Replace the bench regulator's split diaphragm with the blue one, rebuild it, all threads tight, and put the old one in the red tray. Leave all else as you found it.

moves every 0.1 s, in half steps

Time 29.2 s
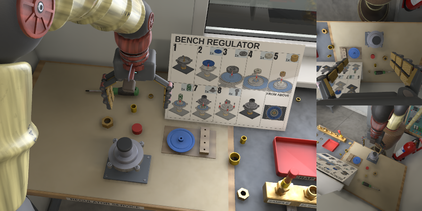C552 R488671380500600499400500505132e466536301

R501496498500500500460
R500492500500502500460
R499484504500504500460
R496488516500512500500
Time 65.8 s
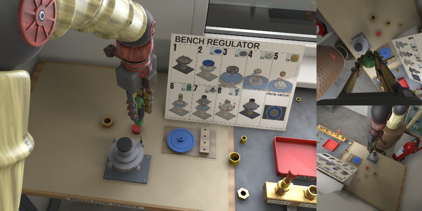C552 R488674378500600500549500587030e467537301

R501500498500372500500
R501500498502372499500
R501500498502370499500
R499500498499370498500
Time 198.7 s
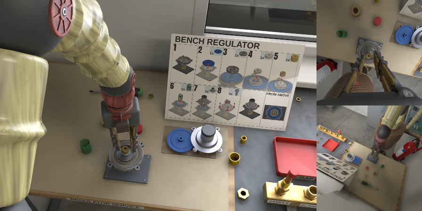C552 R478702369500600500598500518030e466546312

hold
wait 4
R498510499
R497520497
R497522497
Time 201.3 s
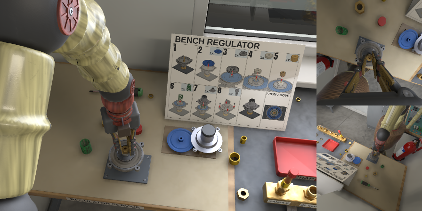C552 R477707369500600500592500538018e467548315

R501498498500382500500
R501498498499380498500
R501498498499380498500
R501498498501380498500
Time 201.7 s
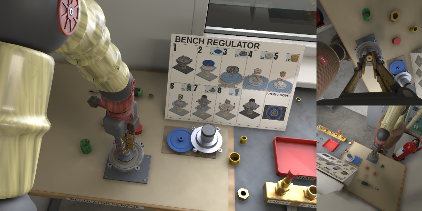C552 R477707369500600500533500594018e467548315

R501498498502380499500
R501498498500380500500
R501498498500380500500
R501498498499380498500
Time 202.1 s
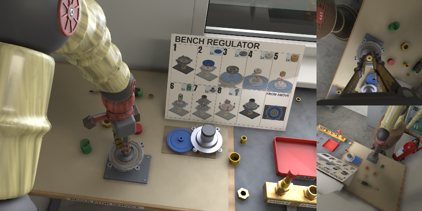C552 R477707369500600500451500587018e467548315

R501498498499380498500
R501498498502380499500
R501498498500380500500
R501498498499380498500
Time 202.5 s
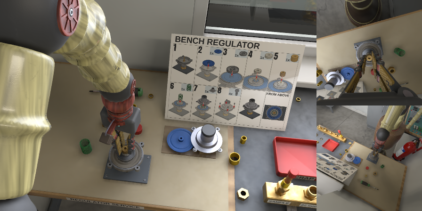C552 R477707369500600500402500520018e467548315

R501498498499380498500
R501498498499380498500
R501498498501380498500
R501498498501380498500
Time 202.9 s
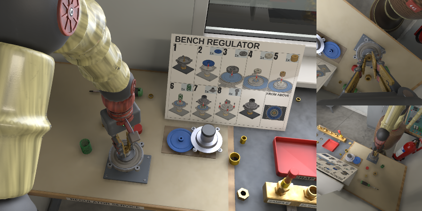C552 R477707369500600500420500440018e467548315

R499498498501380498500
R499498498499380498500
R499498498499380498500
R499498498502380499500
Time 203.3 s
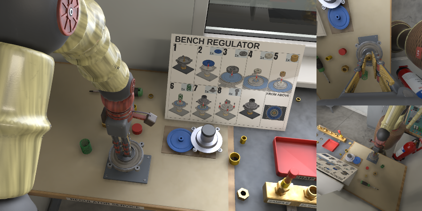C552 R477707369500600500492500400018e467548315

R499498498502380499500
R499498498502380499500
R499498498502380499500
R499498498500388500510
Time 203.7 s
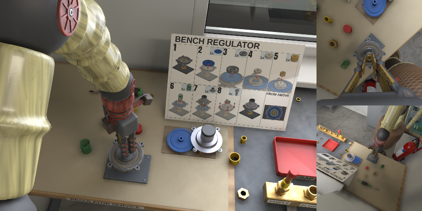C552 R477707369500600500569500428018e467548315

R499498498500428500509
R499498498502470499500
hold
R501496498
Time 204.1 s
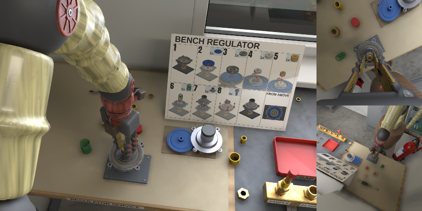C552 R477707369500600500584500445027e467548315

hold
R502496499500510500500
R502496499500548500500
R502498499500590500500
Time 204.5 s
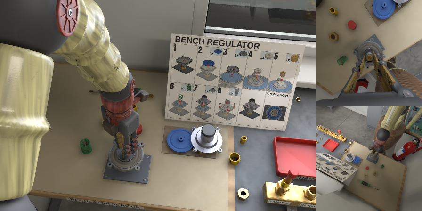C552 R477707369500600500570500429027e467548315

R501498498501614502500
R499498498501620502500
R501496498501620502500
R501496498498620501500
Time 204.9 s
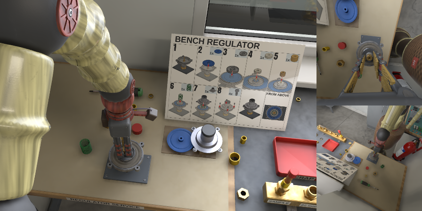C552 R477707369500600501493501400027e467548315

R501496498498620501500
R502498499500620500500
R501498498501620502500
R501498498501620502500
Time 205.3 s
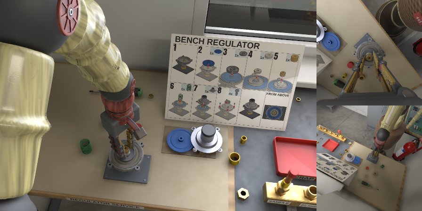C552 R477707369500600500421500439027e467548315

R501496498500620500500
R501496498500618500500
R499498498501620502500
R501498498501620502500
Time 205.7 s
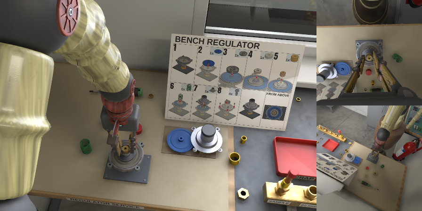C552 R477707369500600500402500519027e467548315

R501498498500620500500
R501496498500620500500
R499496498501620502500
R499496498501620502500
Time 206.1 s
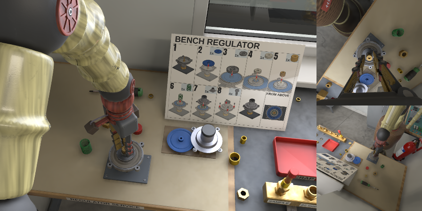C552 R477707369500600500450500586027e467548315

R499498498501620502500
R501498498501620502500
R501498498501620502500
R501496498500618500500
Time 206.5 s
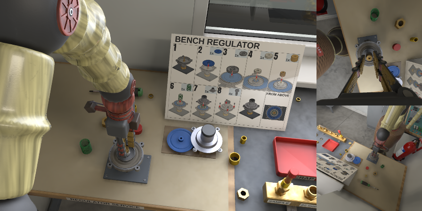C552 R477707369500600500532500595027e467548315

R499496498500618500500
R499498498501620502483
R499498498501620502500
R499498498501612502500
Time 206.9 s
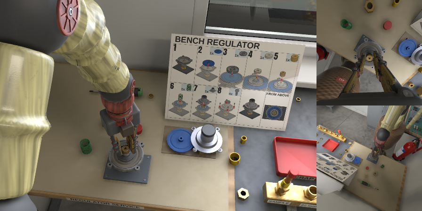C552 R477707369500600500592500540027e467548315

R499496498500572500500
R501496498500530500500
hold
hold
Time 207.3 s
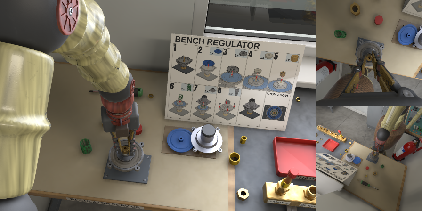C552 R477707369500600500598500518019e467548315

hold
hold
hold
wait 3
R499496498500452500500
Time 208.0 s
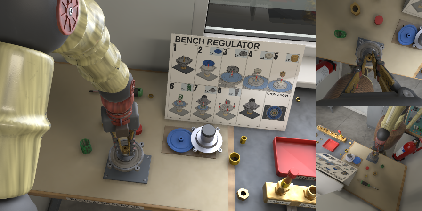C552 R477707369500600500598500520018e467548315

R499496496500406500500
R499496496499382498500
R501496496499380498500
R501496496500380500500
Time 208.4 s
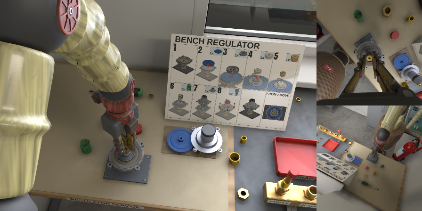C552 R477707369500600500552500586018e467548315

R501496496500380500500
R501496498500380500500
R501496498500380500500
R501496498501380498500
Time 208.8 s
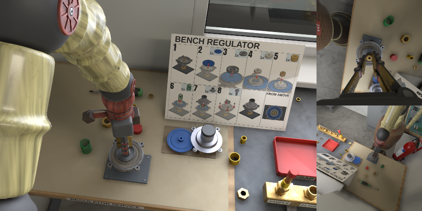C552 R477707369500600500470500595018e467548315

R501496498501380498500
R501496498500380500500
R501496498500382500500
R501496498500380500500
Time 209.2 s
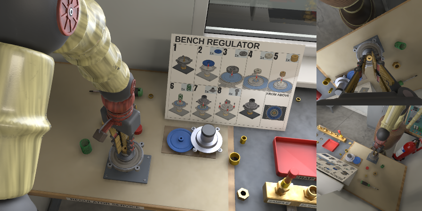C552 R477707369500600500409500541018e467548315

R501496498499380498500
R501496498499380498500
R501496498499380498500
R501496498501380498500
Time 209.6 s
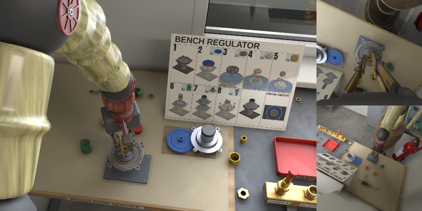C552 R477707369500600500409500458018e467548315

R499496498501380498500
R499496498501380498500
R499496498499380498500
R499496498499380498500
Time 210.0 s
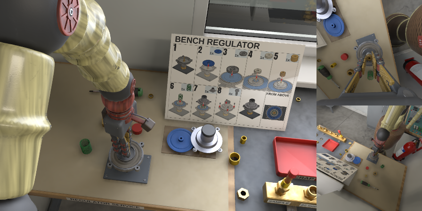C552 R477707369500600500471500404018e467548315

R499496498500380500500
R499496498500380500500
R499496498502380499500
R499496498502380499500
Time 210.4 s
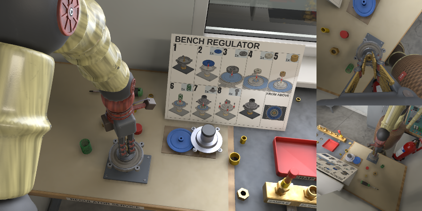C552 R477707369500600500553500415018e467548315

R499496498502388499510
R499496498502428499509
R499496498502470499500
hold
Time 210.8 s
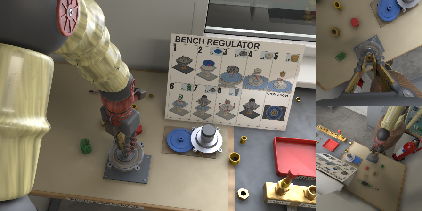C552 R477706369500600500584500445018e467548315

R499496498500500500500
hold
hold
hold
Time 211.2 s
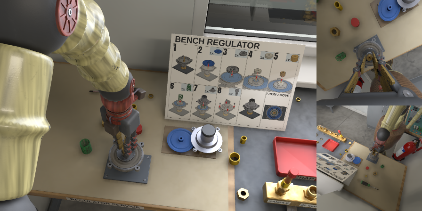C552 R477706369500600500584500445027e467548315

hold
hold
R501496498500508500500
R501496498500548500500
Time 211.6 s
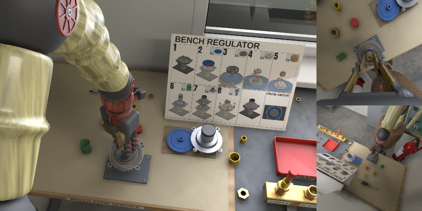C552 R477706369500600500581500441027e467548315

R501498498500590500500
R501498498501614502500
R502498499501618502500
R502496499500620500500
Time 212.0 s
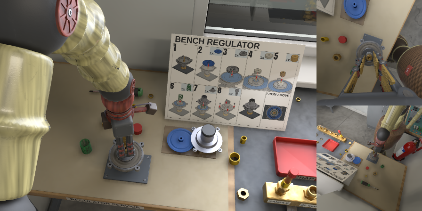C552 R477706369500600500515500401027e467548315

R501496498500620500500
R501498498500620500500
R501498498501620502500
R501498498501620502500
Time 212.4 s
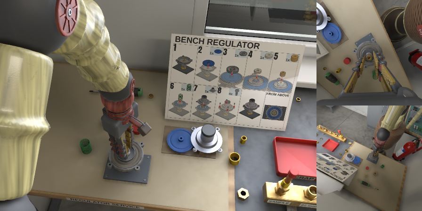C552 R477706369500600500435500424027e467548315

R501496498501620502500
R501496498500620500500
R501496498500620500500
R501498498501620502500
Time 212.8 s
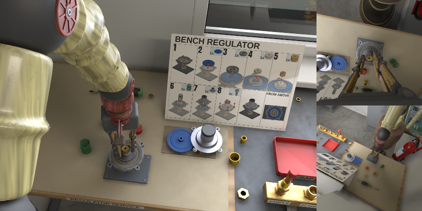C552 R477706369501600500400501498027e467548315

R501498498501620502500
R501496498501620502500
R499496498501620502500
R499498498501620502500
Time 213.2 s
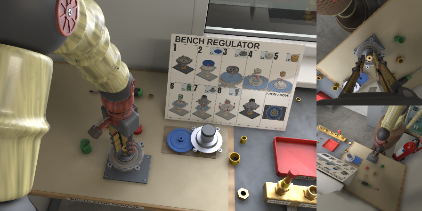C552 R477706369500600501433500574027e467548315

R499498498499620502500
R499498498499620502500
R501496498500618500500
R501496498500618500500
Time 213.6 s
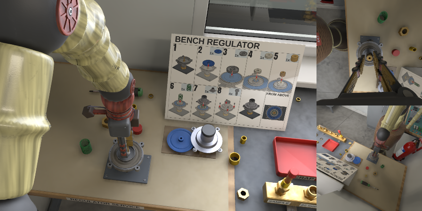C552 R477706369500600500510500599027e467548315

R499496498500620500500
R499498498501620502500
R499498498501620502483
R501498498500620500500
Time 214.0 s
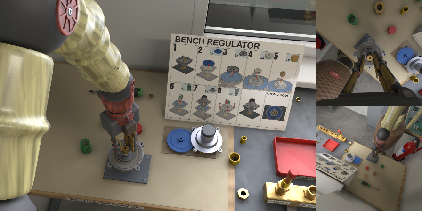C552 R477706369500600500582500557027e467548315

R502496499500612500500
R499498498500572500500
R499498498500530500500
hold
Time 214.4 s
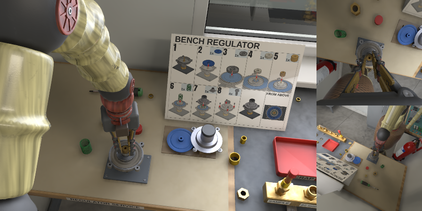C552 R477706369500600500598500518019e467548315

hold
hold
hold
R499496498500452500500
